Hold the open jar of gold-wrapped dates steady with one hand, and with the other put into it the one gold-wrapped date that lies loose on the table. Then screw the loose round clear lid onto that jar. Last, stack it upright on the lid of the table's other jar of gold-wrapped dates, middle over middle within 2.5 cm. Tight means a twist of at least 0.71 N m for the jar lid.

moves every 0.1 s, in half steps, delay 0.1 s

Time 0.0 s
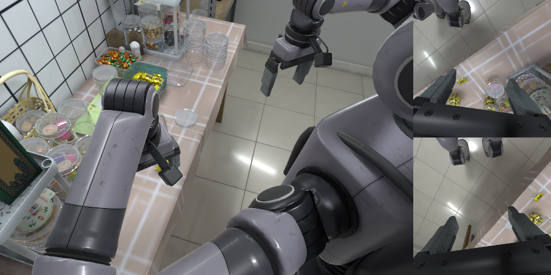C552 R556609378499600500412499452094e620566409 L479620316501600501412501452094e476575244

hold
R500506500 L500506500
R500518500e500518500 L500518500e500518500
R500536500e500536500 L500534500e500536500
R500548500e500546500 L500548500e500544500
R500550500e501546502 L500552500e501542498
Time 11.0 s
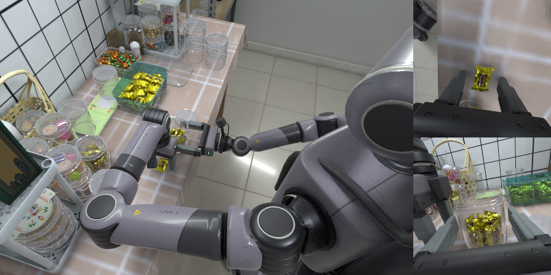C552 R485676390402500520520500598094e610659388 L476689366500600500404500529060e463623296

R465500508
R480500503
hold
hold
R501502502500500500460 L500500500500502500471
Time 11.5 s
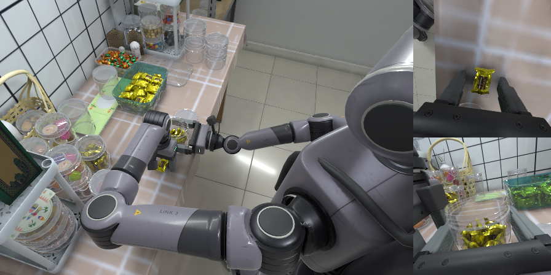C552 R479675391402500520520500598094e602656384 L476691366500600500404500529060e463623296

R500502500500500500460
R500500500500500500460
hold
R500500500500500500490
R500500500500500500490
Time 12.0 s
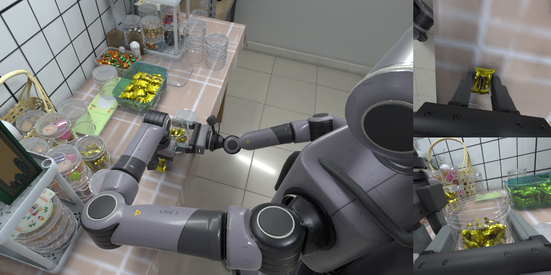C552 R479676391402500520520500598085e602656384 L476691366500600500404500529035e463623296

R500500500500500500490 L500496500
L500474500
L500450500500498500496
L500426500502494499500
L500412500500486500500
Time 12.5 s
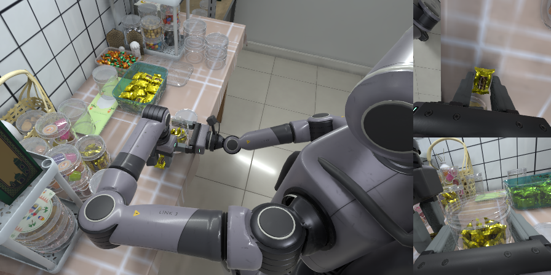C552 R479676391402500520520500598085e602656384 L476684366500600500404500528034e463622295

L501402502500470500500
L505406511498456501500e499466513
L517430537498448501500e506472542
L527460565500446500500e514484571
L533488580500450500500e521494583
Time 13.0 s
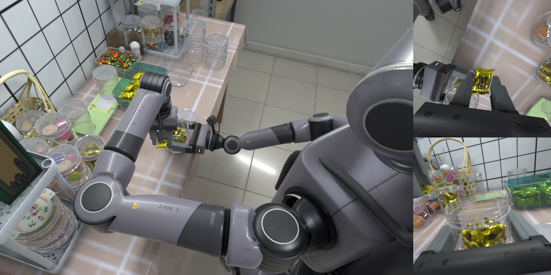C552 R479676391402500520520500598085e602655384 L478661371500600500400500493034e463614299

Re499498504 L533500580500456500500
L529504567500466500500
L522504550502474499500
L511504526
L502500508502496499500
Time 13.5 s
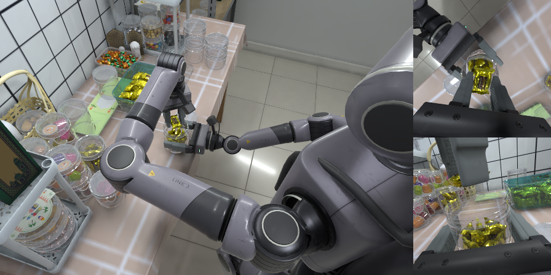C552 R479676391402500520520500598085e602655384 L486661389500600500408500460034e469613318

L500500500
hold
L500504500
L501518502
L501532502
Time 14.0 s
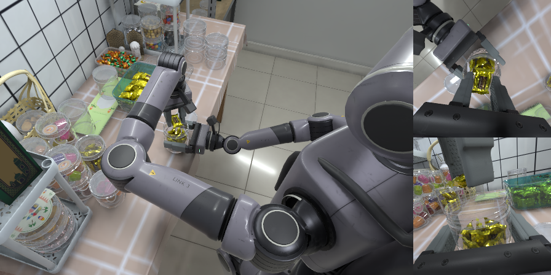C552 R479676391402500520520500598085e602655384 L486662389500600500408500460034e470613318

L501542502
L501544502
L500540500
L500534500
L500520500
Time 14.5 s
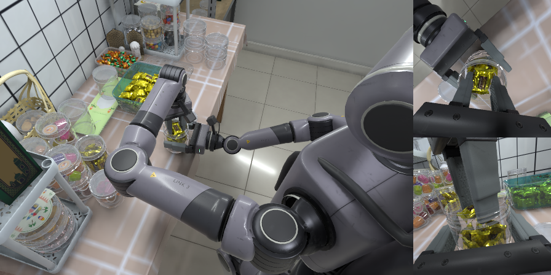C552 R479676391402500520520500598085e602655384 L486672389500600500408500460034e470618319

hold
L500500500
hold
L500500500500500500510
L500500500500500500504
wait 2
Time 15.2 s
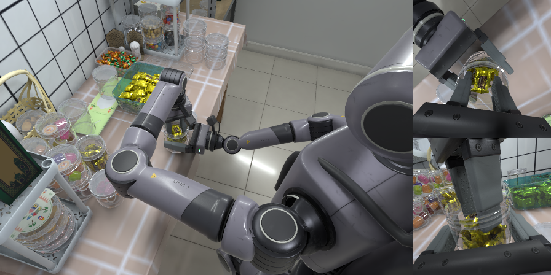C552 R479676391402500520520500598085e602655384 L486674389500600500408500460040e470619318

hold
hold
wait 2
L500496500
L500474500
L500448500
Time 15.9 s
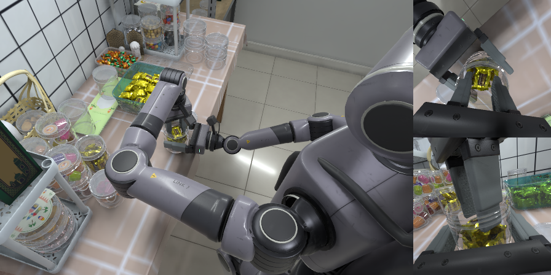C552 R479676391402500520520500598085e602655384 L486674389500600500408500460038e470619318

L500438500
L499448498
L499468498
L500490500
hold
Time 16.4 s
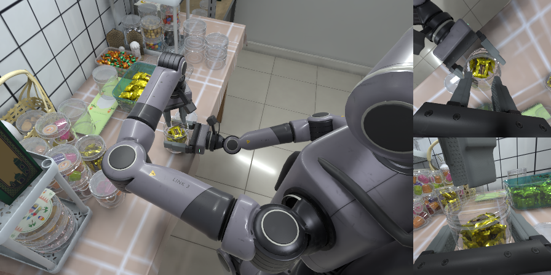C552 R479676391402500520520500598085e602655384 L486661389500600500408500460038e470614319

hold
hold
L504500515500474500540
L509500531500448500540
L512500542498430501540e524492541
L512500549500418500540
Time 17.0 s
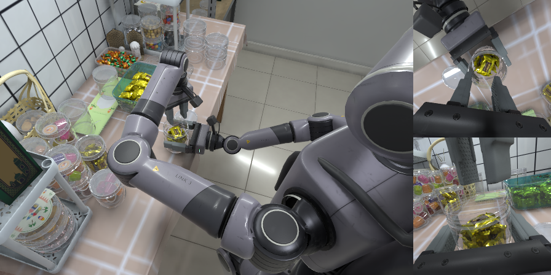C552 R479676391402500520520500598085e602655384 L487661393500600500421500439038e472614322

L512498551500414500540
L512500549500414500526
L512500551500414500500
L515500552500414500500
L514500550500414500500
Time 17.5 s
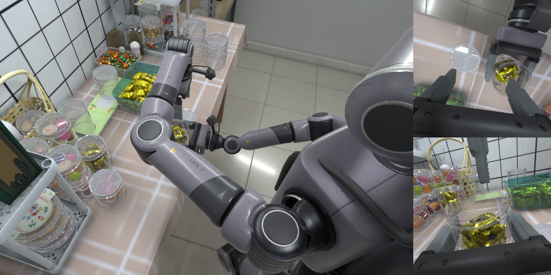C552 R479676391402500520520500598085e602655384 L490661407500600499489499401094e481613335

L512504549500412500500e547492541
L509522541500412500500e543498534
L509540533501414502500
L505568519501418502500
L503582510500424500500
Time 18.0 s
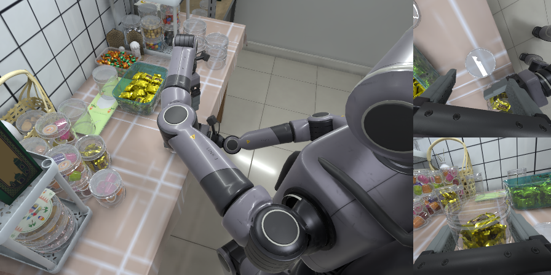C552 R479676391402500520520500598085e602655384 L493667418500600499565500424094e493613345

L499576502500438500500
L501556502500456500500
L500530500502476499500
L500512500
hold
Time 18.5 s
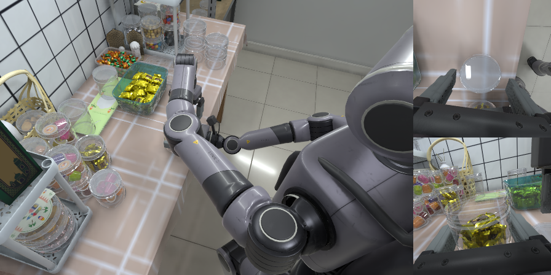C552 R479676391402500520520500598085e602655384 L493682418500600500590500457094e496622346

hold
L498510499
L495522497
L495528497
L498524501
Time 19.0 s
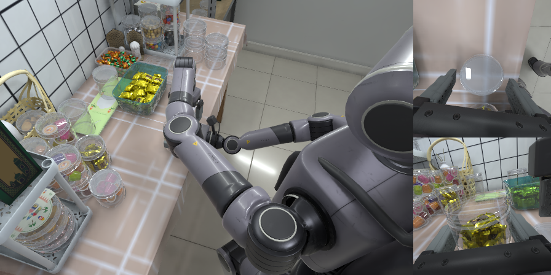C552 R479676391402500520520500598085e602655384 L492686418500600500590500457094e496623346

L500522500
L500520500
L500514500
hold
hold
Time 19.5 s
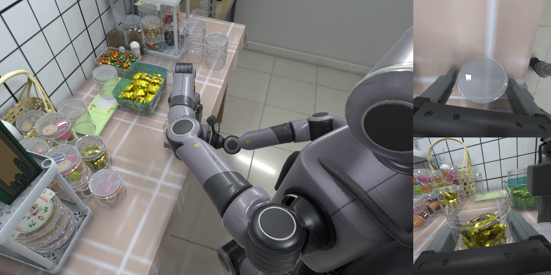C552 R479676391402500520520500598085e602655384 L492690418500600500590500457094e497626346

hold
L500500500500500500460
L500500500500500500460
L500500500500498500460
hold
L500500500500500500490
L500500500500502500490
L500486500500504500490
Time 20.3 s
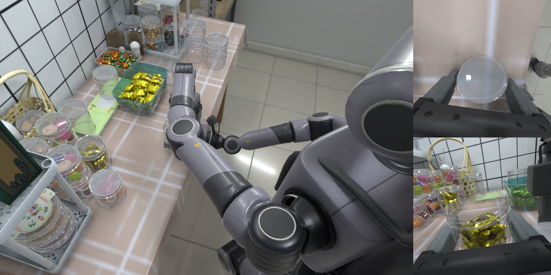C552 R479676391402500520520500598085e602655384 L492690418500600500590500457088e497626346

L500460500500506500500
L500430500500512500500
L499412498498516501500e487454497
L498402492498520501500e482446495
L498400484500522500500e473452485
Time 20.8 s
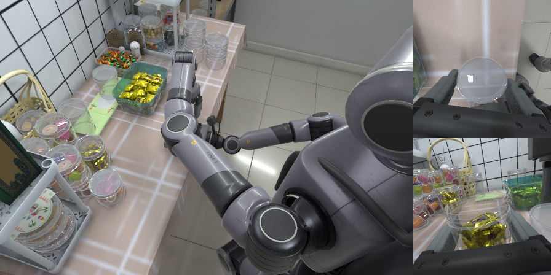C552 R479676391402500520520500598085e602655384 L492677418500600500587500450088e494620346

L491422461500522500500e450466464
L483460432500522500500e428488437
L479490410498520501500
L477500403500520500500
L482504412500516500500
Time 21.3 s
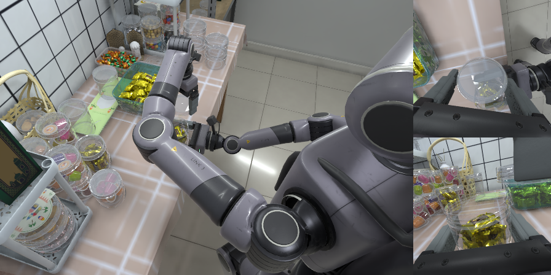C552 R479676391402500520520500598085e602656384 L489661402499600501573501432088e476614328

L485506432498512499500
L490506457498508499500
L497504480
hold
hold
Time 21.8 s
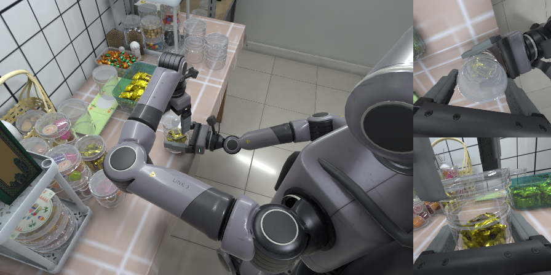C552 R479676391402500520520500598085e602656384 L486662389500600500567500426088e470615319

hold
hold
L501512502500490500500
L499520502500480500500
L498522501500468500500
L500518500500460500500
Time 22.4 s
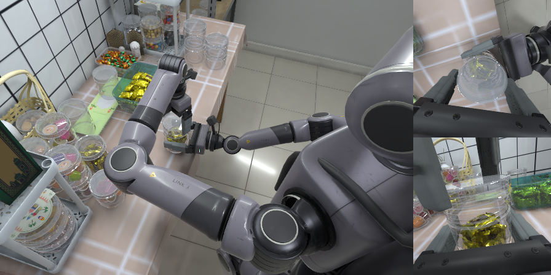C552 R479676391402500520520500598085e602656384 L486664389500600500573500431088e470616319

L500516500500470500500
L500514500500484500500
L500508500500492500500
hold
hold
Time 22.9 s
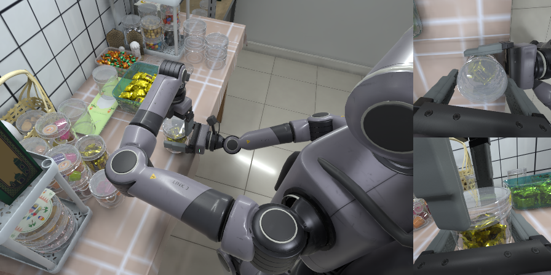C552 R479676391402500520520500598085e602656384 L486668389500600500586500449088e470619319

L500504500500516500500
L500506500500538500500
L500506500500568500500e500496500
L500506500501592502500
L500506500501604502500
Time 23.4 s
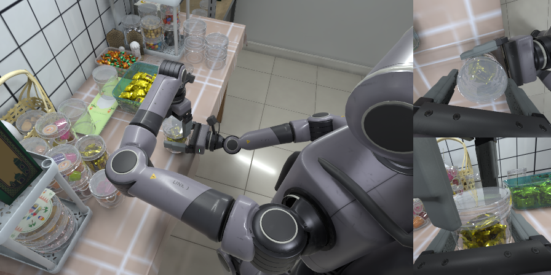C552 R479676391402500520520500598085e602655384 L486668389500600500570500428088e470618319

R500500500500500500500 L500506500500608500500e499496498
L500506500502608499500
L500506500502608499500
L500506500502610499500
L501504502502608499500e498492499
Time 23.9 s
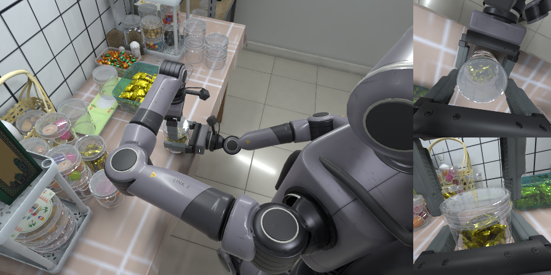C552 R479676391402500520520499598085e602655384 L486668389500600500480500402088e470617319

L501504502502608499500
L501504502502608499500
L500504500502608499500
L500504500502608499500
L501504502501608498500
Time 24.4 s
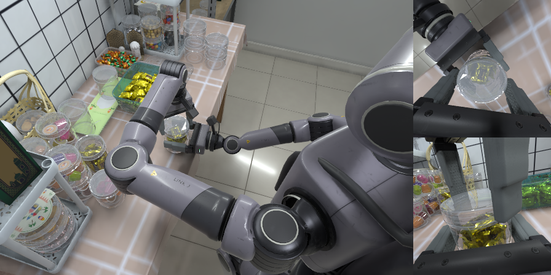C552 R479676391402501520520500598085e602656384 L486668389499600499404499471088e470616319

L502504501501608498500e499496498
Re500500500 L502502501501608498500
L502502499501608498500
L502502499501606498500e498494499
L502502499499608498500
